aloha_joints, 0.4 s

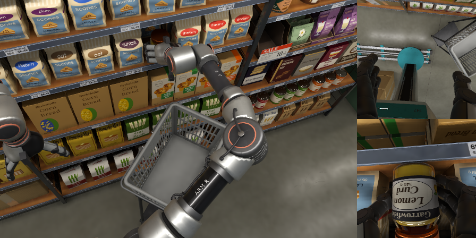R joints -37 119 27 77 -66 28 92, 728 -534 1206, 81 0 -59, 0 100 0, 67, tips 0 -46 145, 23 40 147, 0 39 147, -23 36 147. L joints 121 6 -92 87 -59 93 -9, 406 -59 1231, 0 0 -100, 0 -100 0, 126, tips 0 76 145, 23 -74 147, 0 -74 147, -23 -74 147. Torso joints 719. Camera -25 -248 2050, 45 -25 -86, -36 -93 7
[2.115, 0.113, -1.604, 1.517, -1.033, 1.627, -0.159, 1.00, 0.000, 0.076, 0.145, 0.023, -0.074, 0.147, 0.000, -0.074, 0.147, -0.023, -0.074, 0.147, -0.652, 2.085, 0.472, 1.344, -1.159, 0.494, 1.613, 0.53, 0.000, -0.046, 0.145, 0.023, 0.040, 0.147, 0.000, 0.039, 0.147, -0.023, 0.036, 0.147, 0.719]

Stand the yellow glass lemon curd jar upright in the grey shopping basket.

[2.116, 0.114, -1.603, 1.521, -1.032, 1.626, -0.156, 1.00, 0.000, 0.076, 0.145, 0.023, -0.074, 0.147, 0.000, -0.074, 0.147, -0.023, -0.074, 0.147, -0.639, 2.084, 0.474, 1.342, -1.154, 0.508, 1.609, 0.40, 0.000, -0.015, 0.139, 0.023, 0.020, 0.144, 0.000, 0.020, 0.144, -0.023, 0.018, 0.143, 0.719]
